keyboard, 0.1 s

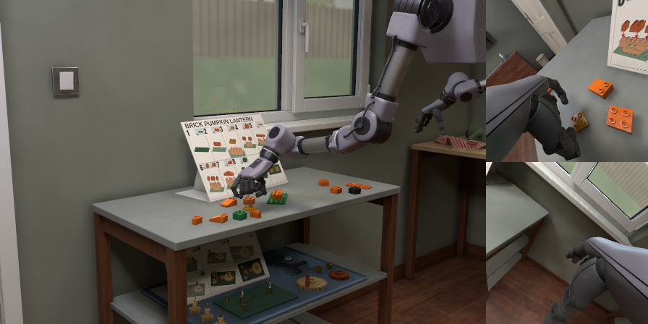R 764 279 2201, 0 100 0, -64 0 77, 96, tips 15 -12 123, 26 105 124, 5 106 125, -16 106 122, -40 102 103. L 23 439 1708, 0 100 0, 88 0 47, 27, tips 15 -17 108, 23 -75 109, 5 -43 75, -11 -40 66, -27 -37 60. Base. Camera 477, 0 18 98, 100 0 0

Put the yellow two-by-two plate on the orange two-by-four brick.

L> f5 w1 q2
